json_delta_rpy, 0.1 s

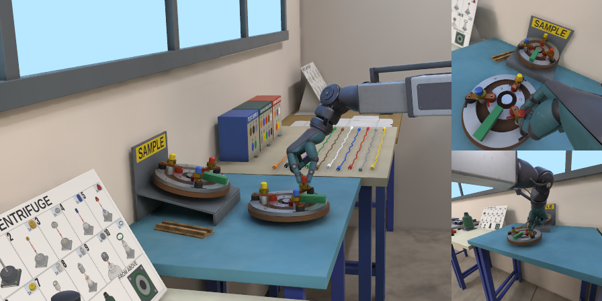R 632 -248 936, -16 34 -93, 99 3 -16, 1, tips 14 37 122, 23 60 122, 6 47 120, -8 29 64, -17 31 57. Base. Camera 368 1379 1369, 28 -94 -21, -96 -27 -4

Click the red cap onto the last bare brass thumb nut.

{"arm": {"position": {"x": 0.9, "y": -1.0, "z": -1.2}, "rotation": {"roll": 1.3, "pitch": 0.6, "yaw": 0.0}, "grip": 0.00}}
